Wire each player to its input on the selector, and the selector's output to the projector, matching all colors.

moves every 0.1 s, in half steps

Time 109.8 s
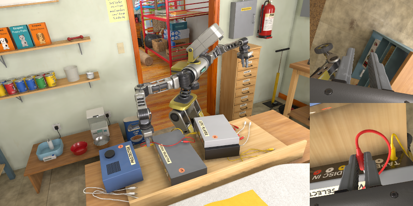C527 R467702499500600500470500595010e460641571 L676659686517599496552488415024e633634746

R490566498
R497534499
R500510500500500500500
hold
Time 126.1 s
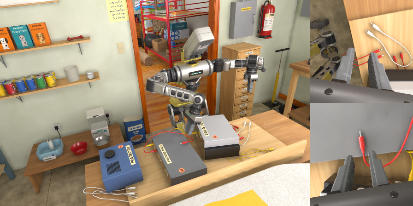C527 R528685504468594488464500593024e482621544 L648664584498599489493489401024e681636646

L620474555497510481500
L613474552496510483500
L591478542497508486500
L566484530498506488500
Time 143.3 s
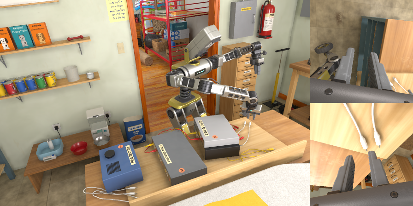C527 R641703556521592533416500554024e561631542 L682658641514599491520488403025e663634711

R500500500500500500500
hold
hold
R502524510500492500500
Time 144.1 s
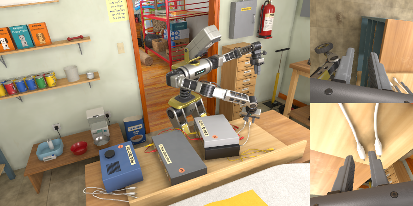C527 R643716562519592535412500548024e566639546 L682659641514599491520488403025e663634711

R506536508
R503518503
hold
hold
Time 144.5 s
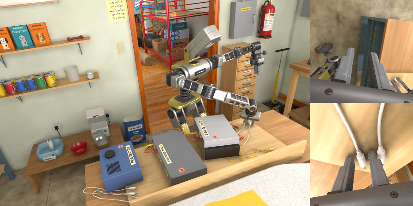C527 R644720563519592535412500547024e567643548 L682658641514599491520488403025e663634711

R500502500500500500476
hold
hold
hold
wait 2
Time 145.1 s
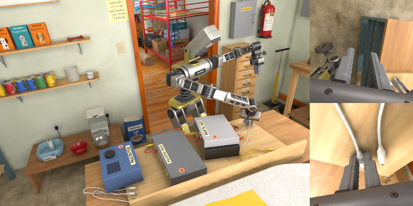C527 R644720563519592535412500547010e567643548 L682658641514599491520488403025e663634711

R500478500
R501452493500504500500
R505430469500520500500e485444484 Le501500501
R508426442500540500500
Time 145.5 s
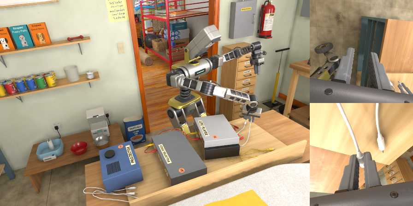C527 R645710559522592532417500556010e566636546 L682658641514599491520488403025e663634711

R511442412500558500500
R513466392500572500500
R513490381500578500500
R513506381500578500500
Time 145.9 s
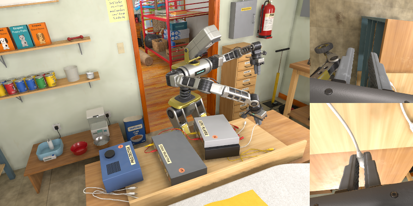C527 R647704536535592517456500590010e562630543 L682658641514599491520488403025e663634711

R512532393500568500500
R511554415500556500500
R505562447500536500500
R502556474497518500500
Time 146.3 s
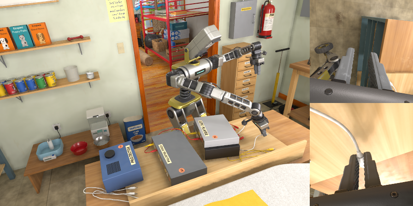C527 R649714520539592504490499600010e565639545 L682659641514599491520488403025e663634711

R501544490497506500500
R501534499500502500500
R500520500
hold
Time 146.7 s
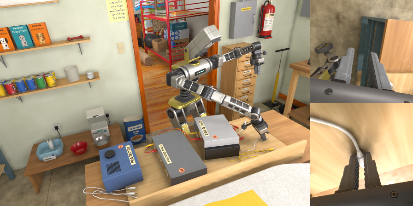C527 R649720519539592503492500600010e567645547 L682659641514599491520488403025e663634711

hold
hold
R500500500500500500514
hold
hold
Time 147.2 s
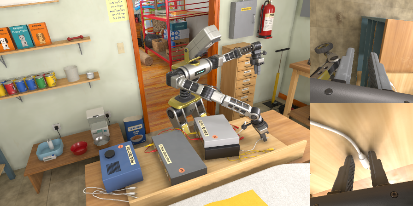C527 R649720519539592503492500600024e567645547 L682658641514599491520488403025e663634711

hold
R500490500
R500472500
R490452499
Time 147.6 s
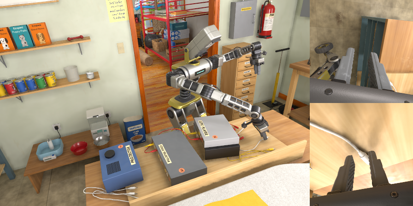C527 R649716519539592503492500600024e566643547 L682659641514599491520488403025e663634711

R474436498
R466436498
R469448498
R479470499
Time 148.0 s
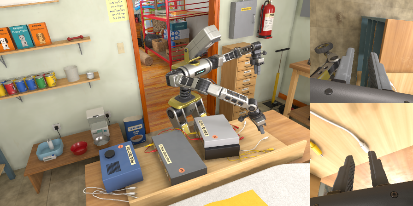C527 R643704519539592503492500600024e558629540 L682658641514599491520488403025e663634711

R492486500
hold
hold
hold
R498500517500488500500
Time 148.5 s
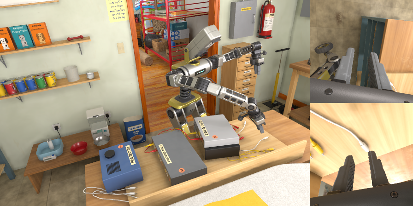C527 R642703519539592503492500600024e557627539 L682658641514599491520488403025e663634711

R494500536500474500500
R488498563500456500500
R483498585500442500500
R481498603500430500500
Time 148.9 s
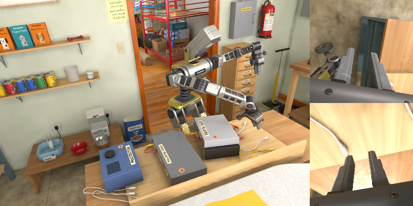C527 R640703531536592514463500593024e554626538 L682658641514599491520488403025e663634711

R478500608500424500500
R475502606500426500500
R476502596500432500500
R484502573500448500500
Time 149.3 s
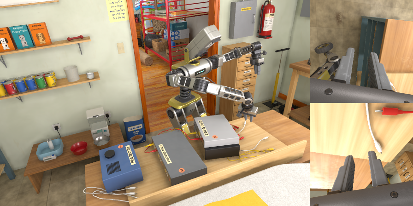C527 R635703553524592531421501561024e554627538 L682658641514599491520488403025e663634711

R490504548501466501500
R494502524501484501500
hold
hold
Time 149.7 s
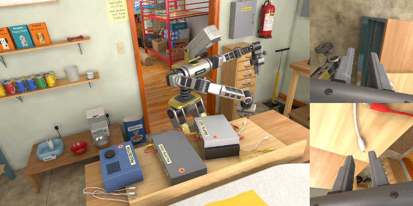C527 R633704560519592534412500548024e556627538 L682659641514599491520488403025e663634711

R501500499500500500500
hold
R501504501
R506526511500498500500
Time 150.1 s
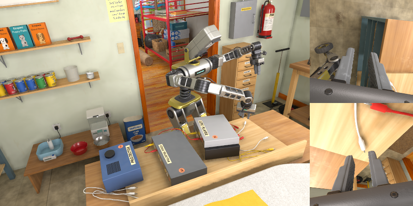C527 R634704560519592534412500548024e556628539 L682658641514599491520488403025e663634711

R512550522
R515564531500498500500
R517566529
R511554521
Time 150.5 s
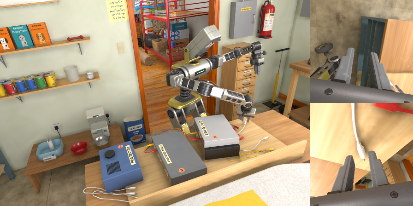C527 R637716565518592535411500546024e561635542 L682658641514599491520488403025e663634711

R505534510
R503516503
hold
hold
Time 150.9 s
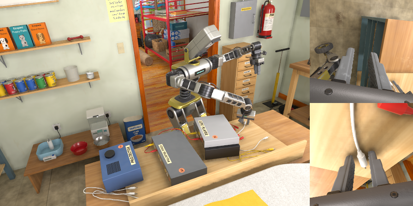C527 R637720567518592535411500546024e563638543 L682658641514599491520488403025e663634711

R499502501500500500476
hold
hold
hold
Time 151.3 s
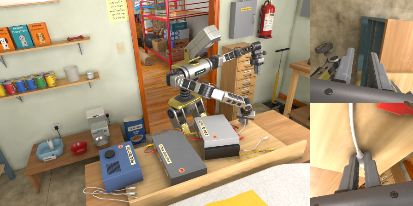C527 R637720567518592535411500546010e562638543 L682658641514599491520488403025e663634711

hold
hold
R500478500
R500450500
R499416499
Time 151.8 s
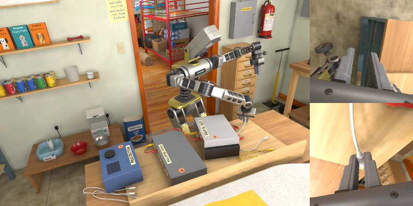C527 R637715567518592534411500546010e562635542 L682659641514599491520488403025e663634711

R496396499
R496380496
R496374499500502500500
R494372497
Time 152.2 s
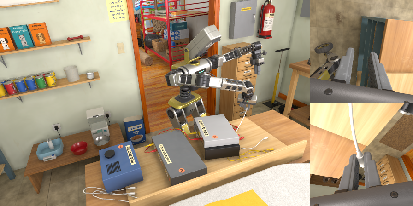C527 R636688566519592534412501547010e557620541 L682659641514599491520488403025e663634711

R494372497
R494372497501502501500
R490374496 L497500497
R476382488500506500500e465440508 L482504484500500503500
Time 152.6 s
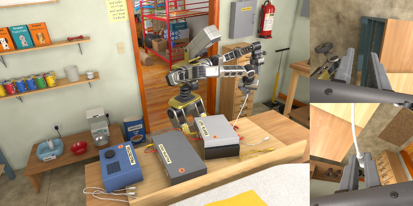C527 R634661565519592534413500549010e552607543 L682659640514599491520488403025e663634710

R455396477500514500500e443442499 L463508463500498506500
R425430463500522500500e410454482 L440512438499498510500
R401464451503528500500e384468471 L419516419500498514500
R388488444503530500500e372482471 L409518410499498516500
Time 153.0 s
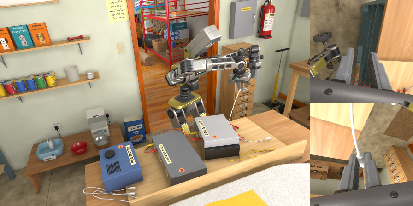C527 R617648557526592530423501563010e534597540 L668661626506599491522490403025e669634700

R386498443501532501500 L408520408499496516500
R386502446499532501500 L408520408499496516500
R386502446499532501500 L409520407499498516500e519504392
R386502443500532503500 L409518407498498517500e510502392
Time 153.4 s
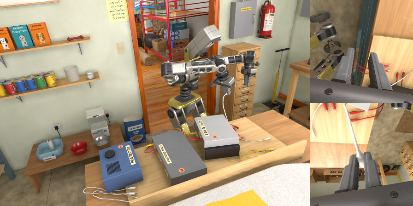C527 R593648545532592523440501580010e506597537 L648666606495599491525492403025e675636678

R385500442501532501500 L408518408498496517500
R385500442500532500500 L408518408498498517500
R385500442499532501500 L409518407499498516500
R385502445500532503500 L409518407498498514500
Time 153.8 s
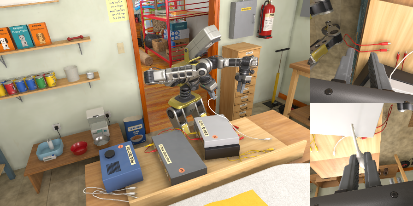C527 R568647533537592515460501592010e481607540 L628670587483598490528495404025e674637654

R383502443500534503500 L409518407496498516500
R385506442500534503500e424590525 L409518407496498516500
R389518443500532503500 L409518407496498516540
R406552451500526503500 L410518405496498516540
